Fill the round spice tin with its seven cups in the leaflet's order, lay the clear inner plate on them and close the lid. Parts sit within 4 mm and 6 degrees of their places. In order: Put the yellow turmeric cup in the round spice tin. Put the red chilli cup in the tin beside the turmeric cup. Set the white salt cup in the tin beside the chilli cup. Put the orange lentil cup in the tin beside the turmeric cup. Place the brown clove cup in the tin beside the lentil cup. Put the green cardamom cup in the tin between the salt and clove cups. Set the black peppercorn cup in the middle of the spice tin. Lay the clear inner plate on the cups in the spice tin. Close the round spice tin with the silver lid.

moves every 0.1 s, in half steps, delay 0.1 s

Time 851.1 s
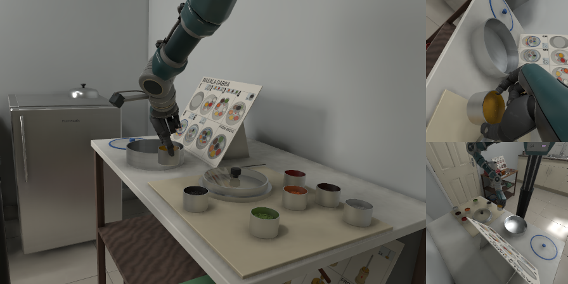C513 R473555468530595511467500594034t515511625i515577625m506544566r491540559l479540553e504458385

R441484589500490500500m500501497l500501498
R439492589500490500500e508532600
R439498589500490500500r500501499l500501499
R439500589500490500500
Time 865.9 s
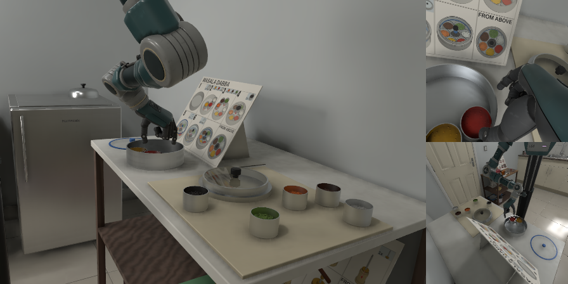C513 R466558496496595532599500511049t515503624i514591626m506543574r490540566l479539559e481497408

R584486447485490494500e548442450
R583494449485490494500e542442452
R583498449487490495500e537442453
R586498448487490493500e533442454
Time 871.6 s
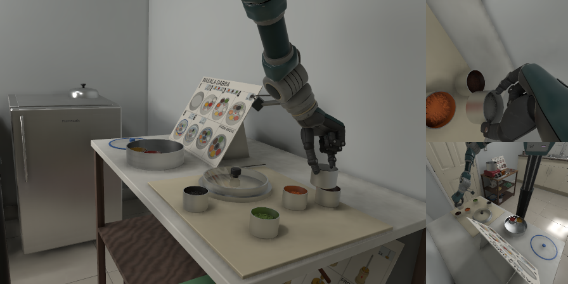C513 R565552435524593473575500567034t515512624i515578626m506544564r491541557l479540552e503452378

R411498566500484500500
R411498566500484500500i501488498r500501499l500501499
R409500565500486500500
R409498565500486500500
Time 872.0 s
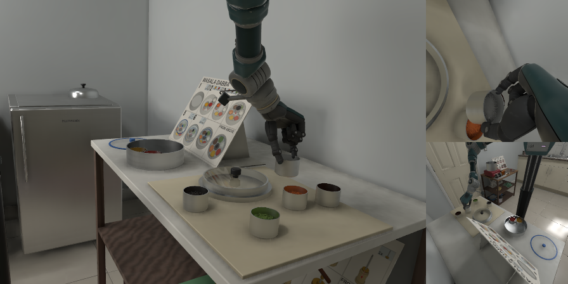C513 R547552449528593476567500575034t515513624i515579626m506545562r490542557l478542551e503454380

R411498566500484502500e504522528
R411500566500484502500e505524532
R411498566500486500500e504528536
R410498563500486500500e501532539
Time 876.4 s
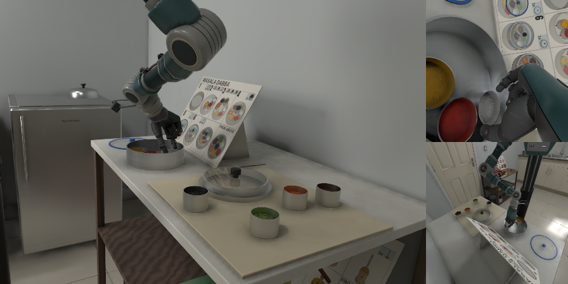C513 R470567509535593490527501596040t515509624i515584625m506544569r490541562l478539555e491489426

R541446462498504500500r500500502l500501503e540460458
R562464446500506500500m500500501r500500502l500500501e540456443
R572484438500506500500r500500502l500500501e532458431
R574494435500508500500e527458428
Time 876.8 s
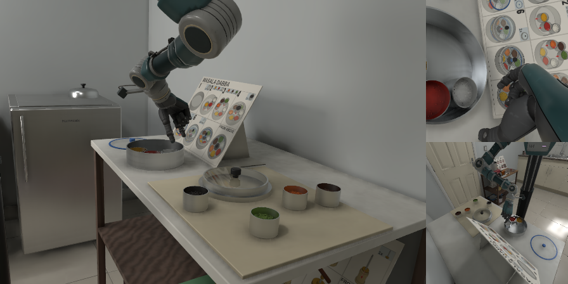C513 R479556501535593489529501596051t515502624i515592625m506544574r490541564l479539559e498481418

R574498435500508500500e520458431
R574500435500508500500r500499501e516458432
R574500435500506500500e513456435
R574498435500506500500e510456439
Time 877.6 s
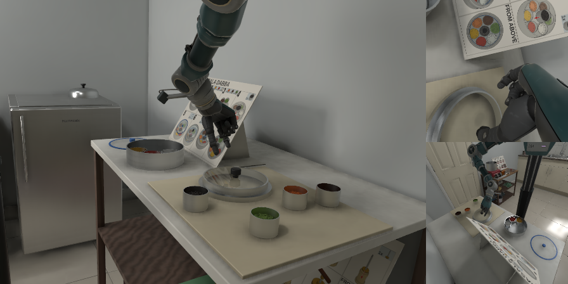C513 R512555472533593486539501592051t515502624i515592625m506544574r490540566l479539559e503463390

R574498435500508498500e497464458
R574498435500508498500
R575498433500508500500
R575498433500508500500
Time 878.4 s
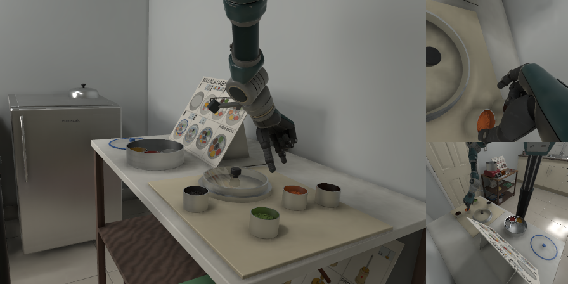C513 R545556443531593483548500588051t515502624i515592625m506544574r490540566l479539559e501451375

R531516472
R513510489
R501502496
hold
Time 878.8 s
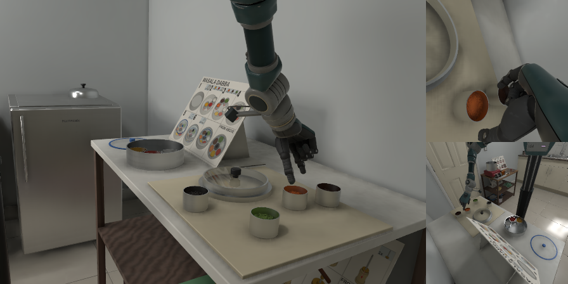C513 R553559436530594482550501586051t515502624i515592625m506544574r490540566l479539559e501452375

hold
hold
hold
R498520502500500498500t500504500i500496500
R495540503t500505500r500500499
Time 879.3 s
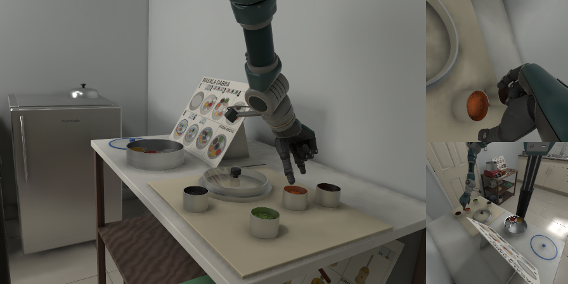C513 R553559436530594482550501586051t515502624i515592625m506544574r490540566l479539559e501452375

R493544503t500502500i500499500e497534520
R496534501t500502500i500498500e498526516
R496520499t500506500i501493500m500500499r500501499l500500499e498518510
R496508499t500505500i500496500m500500501r500500501l500501500
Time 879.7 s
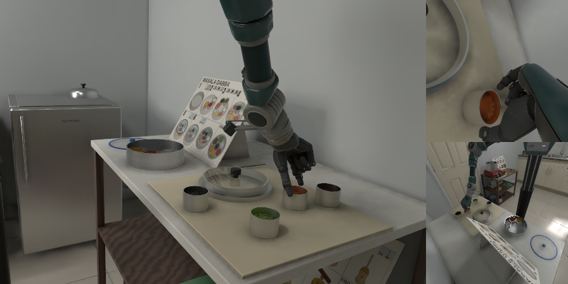C513 R553568437531593482550500586046t515505624i515589625m506544574r490540566l479539559e500458379

Rt500504500i500496500m500500501r500500501l500500501
Rt500504500i500495500l500500501
hold
Rt500503500i500495500
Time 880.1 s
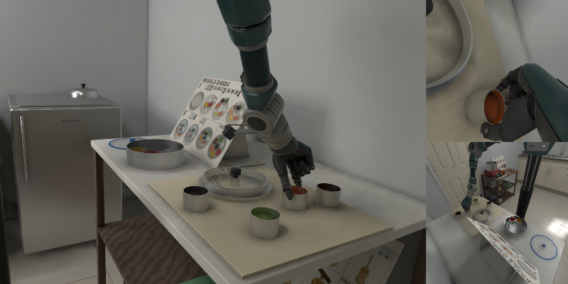C513 R553569437531593482550500586036t515512624i515582626m506543575r490540566l478539560e500459379

Ri500497500m500500499r500500499
Rt500507499i500493499m500500497r500500498l501500498
Rt501511499i501489499r500500497
Rm500500497r500500497l501500497
R498496500t501513499i501488499m500500497r500500497
Rm500500497r500500497l501500497
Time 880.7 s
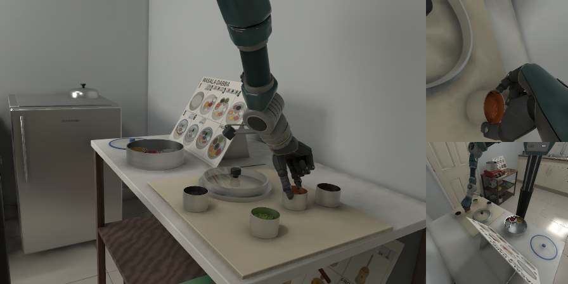C513 R553569437531593482550500586034t515512624i515580625m506544572r490540563l479539558e500459379

Rt500513499m500500497r500500497
Rm500500497r500500497l500500498
Rm500500497r500500497l500500498
hold
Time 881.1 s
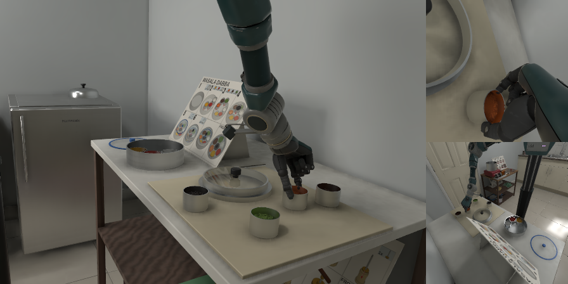C513 R553569437531593482550500586034t515513624i515580625m506544568r491540560l479539555e500459379

R498494502m500500497r499501498l500501498
R498490502
R496478501
R491458504m500501499r500502499l500501499
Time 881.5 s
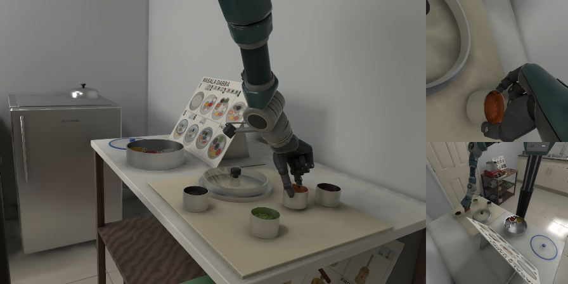C513 R553568437531593482550500586034t515513624i515580625m506544564r490540557l479540552e500459379

R478442515
R456436533
R435446549500502500500
R425462559
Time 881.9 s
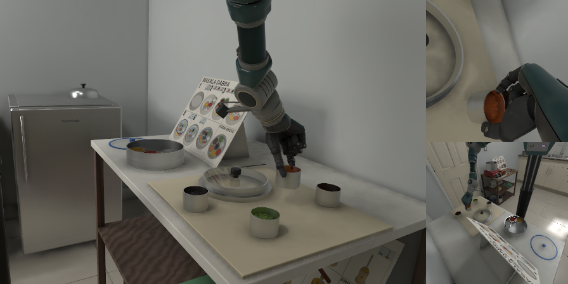C513 R547556442531593482551500586034t515513624i515580625m506545563r490542556l478541551e501451375

R419480566
R417490567e508524528
R415496565e510528537
R415498565
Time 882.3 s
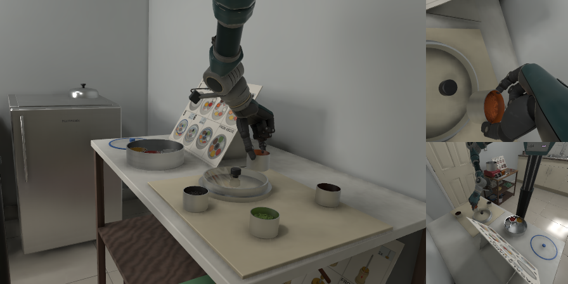C513 R530552456531593482551500586034t515513624i515580625m506545563r490542556l478541551e502453378

R415500565500502500500
R415498565
R415498565
R415498565e498546561
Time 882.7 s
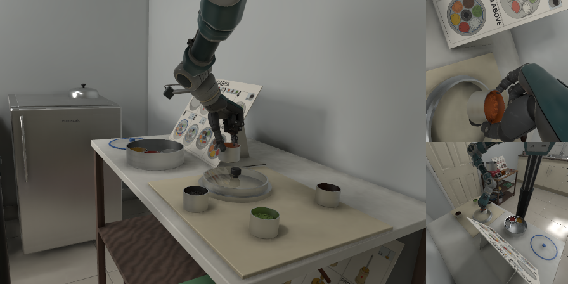C513 R512552470531593482552500585034t515513624i515580625m506545563r490542556l478541551e503462387

R415498565e495546567
R417498567e490548570
R417500567500502500500e483550572
R415500565e479550575
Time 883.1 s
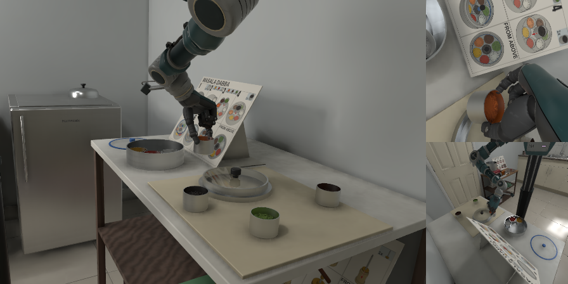C513 R495552485530593482553500585034t515513624i515580625m506545563r490542556l478541551e502473402

R415498565e472546576
R415498565e468544579
R415498565e461542579
R416500563500502498500e457540580
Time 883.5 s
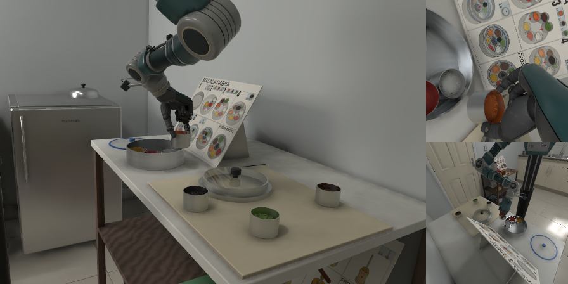C513 R477552499530594481553500585034t515513624i515580625m506545563r490542556l478541551e496483419

R417498565e451534581
R417498565e445530578
R417500565e442526575
R420502562e438522572
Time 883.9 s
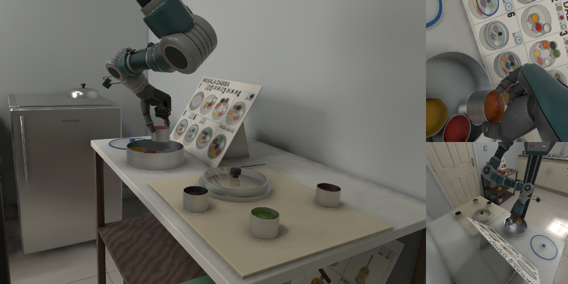C513 R459552513530593481554500584034t515513624i515580625m506545563r490542556l478541551e485491436

R431506552500502500500e445516559
R448510537
R470510522
R488506508
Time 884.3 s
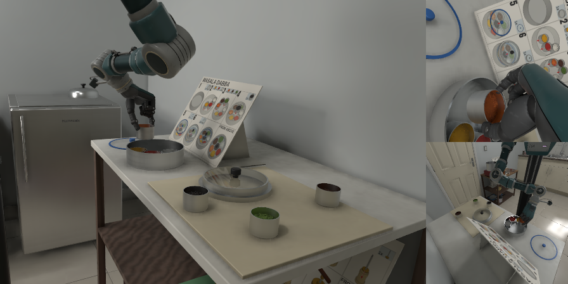C513 R447554524530593480555500583034t515513624i515580625m506545563r490542556l478541551e474495450

hold
hold
R498498500
R496504501
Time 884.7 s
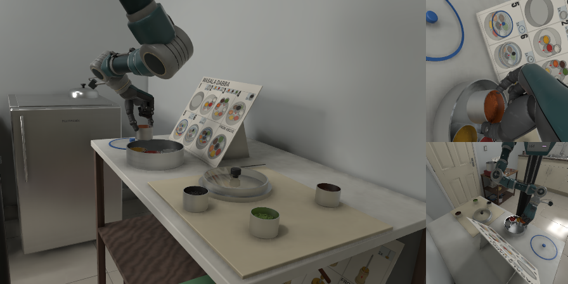C513 R446554524530593480555500583034t515513624i515580625m506545563r490542556l478541551e472496451

R496516501
R494528499498500500500
R492534498
R490536500
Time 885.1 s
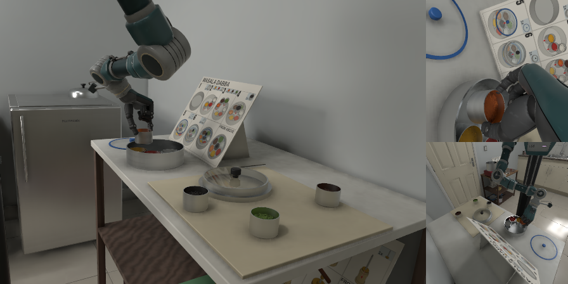C513 R446559524530593480555500583034t515513624i515580625m506545563r490542556l478541551e471497450

R490538500
R494536499
R494534499e491504504
R496526499t501506500i501494500
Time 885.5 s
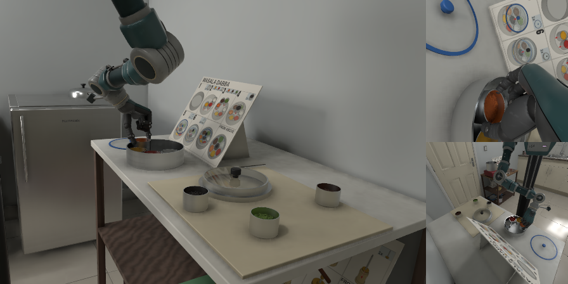C513 R445567524530593479555501583034t515513624i515580625m506545563r490542556l478541551e467499450

R498514502t500501500i500499500
R498506500t500499500i500501500
Rt500498500i500502500
Rt500498500i500502500
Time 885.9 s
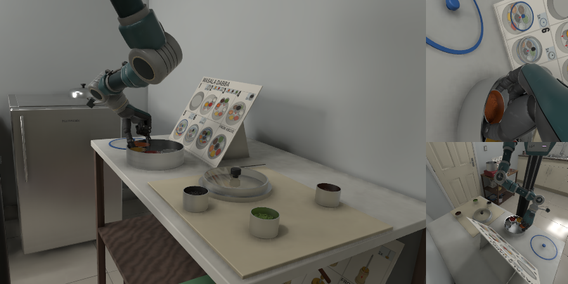C513 R444570524530593480555501583037t515511625i515582626m506545563r490542556l478541551e466499451

Rt500497500i500503500
Rt500498500i500502500m500499502r500499502l500499502
Rm500499504r500500503l500500503
R498500500l500500502
R498502500r500500502l500500501
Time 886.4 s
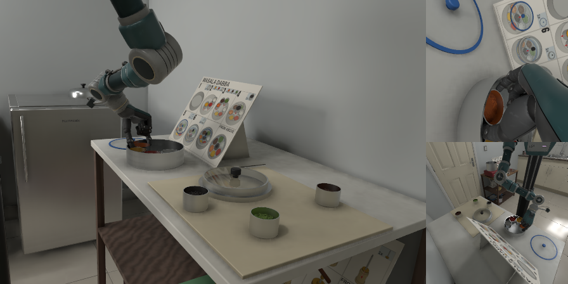C513 R444570524530593480555500583040t515509625i515584626m506544566r490542559l478541554e466499451

Rm500500501r500499501
hold
Rl501499501
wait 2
R498494500
R498486498
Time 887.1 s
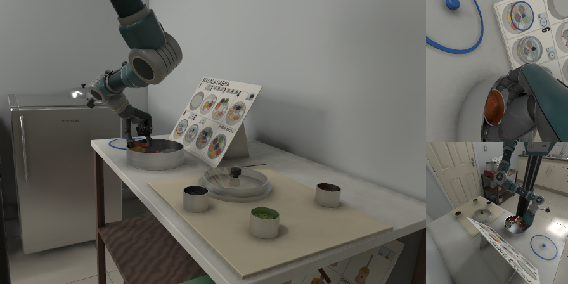C513 R444570524530593480555500583040t515509625i515584626m506544567r490541560l479540555e466499451

R503468497
R510450494502502500500t500496500i500504500m500500502r500500502l500500501
R534444479506512501500t500493500i500508500m500500504r500499503l500500502
R562450461512522503500m500500505l500500504e553486455
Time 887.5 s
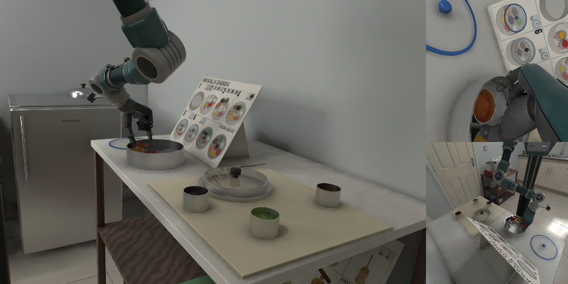C513 R445564524530593480555500583042t515508625i515585626m506544568r490541561l479539555e469498450

R582464447514528501500m500500504r500500502l501499502e559484438
R589478442516530502500r500500502l500500502e553486430
R591492443516532502500r500500502e546488424
R591498445516532504500m500500501r500500502l500500501e540486425
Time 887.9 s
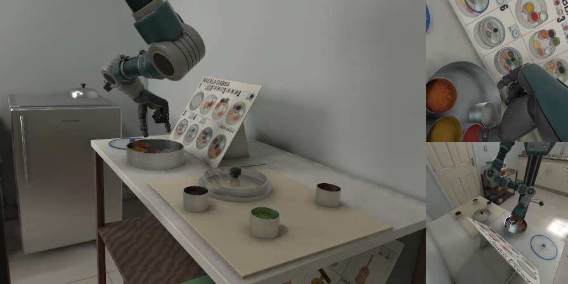C513 R462556513525596485570493571051t515502625i515592626m506543573r490540564l479539558e481495437

R589500444516532504500e533484426
R589498442516530502500e531480427
R589500442516530502500e529478429
R591500443516532502500e524476432
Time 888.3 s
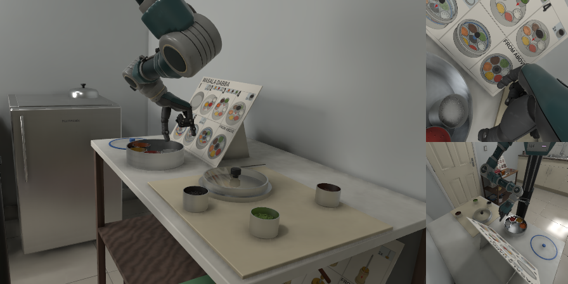C513 R482555501520598492585487551051t515502625i515592626m506543574r490540566l479539559e488492420

R591498445516532502500e521474435
R589500444516530502500e518472439
R589500442516530504500e516470440
R589498442516532504500e513470445
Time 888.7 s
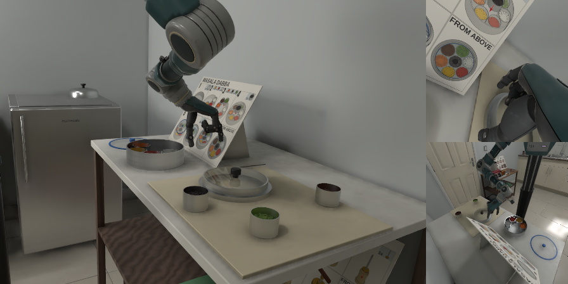C513 R502555489517599500595484528051t515502625i515592626m506543574r490540566l479539559e493486406

R589500442516532502500e511470451
R589500442516532502500e510470455
R589498442516530502500e509472459
R587498442516530502500e507472463
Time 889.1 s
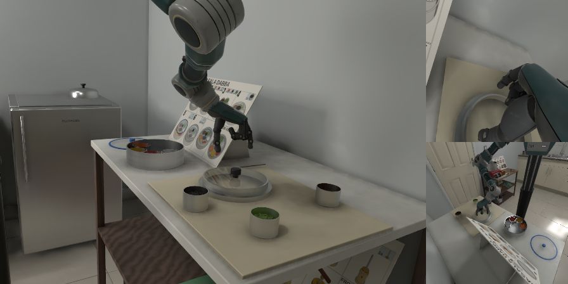C513 R521555476515598508599484503051t515502625i515592626m506543574r490540566l479539559e495480395

R589498442516532502500e505474468
R589498444516532502500e505478477
R587500444516530504500e505480479
R587500442516530504500e504482482
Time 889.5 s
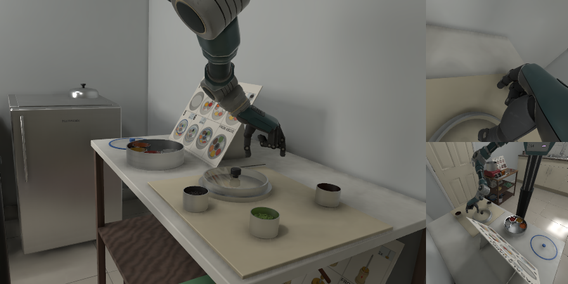C513 R541555464516597517597487478051t515502625i515592626m506543574r490540566l479539559e497474388

R587500442516532502500e505486489
R587500444516532502500
R586500446516530502500
R580506448514528501500
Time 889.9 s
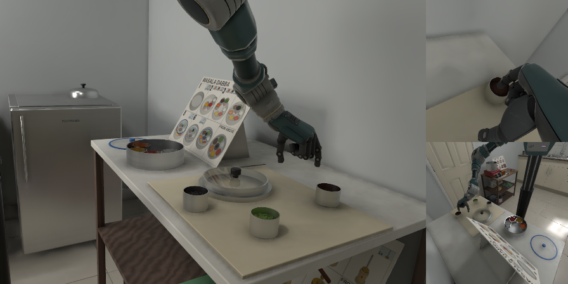C513 R561556452519595525589494455051t515502625i515592626m506543574r490540566l479539559e497471385

R558514460510522500500
R536518476506514499500
R515512489
R501502496500502500500
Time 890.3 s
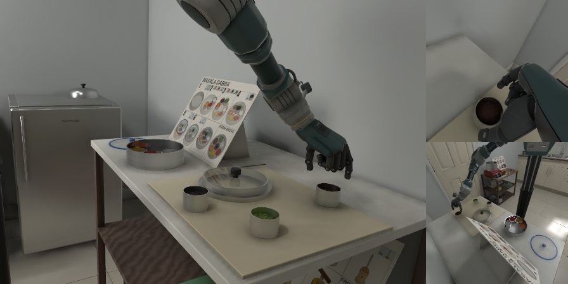C513 R575559443522593530581500441051t515502625i515592626m506543574r490540566l479539559e497473388

hold
hold
hold
R498498500
R498508502t500504500i500496500
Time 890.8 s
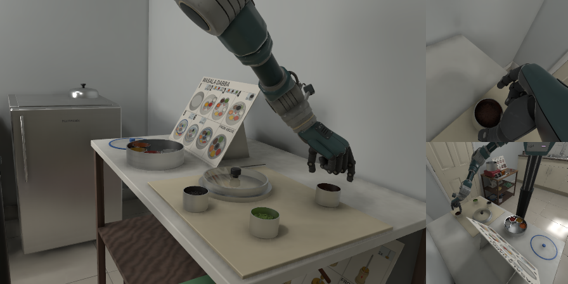C513 R575559442522593529580500441051t515502625i515592626m506543574r490540566l479539559e497473388

R498530502
R497542503t500501500i500500499
R498538502t500504500i500497500m500500499
R498524500t500501500i500498500m500500501e497510520
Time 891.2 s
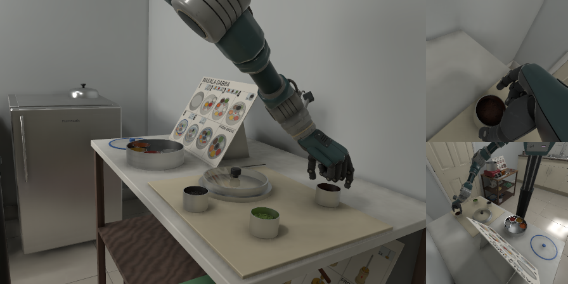C513 R576565443522593529581500441046t515505625i515589625m506543574r490540566l479539559e496477391

R496512499t500504500i500494500m500500501
Rt500503500i500495500
Rt500503500i500495500
Rt500503500i500495500
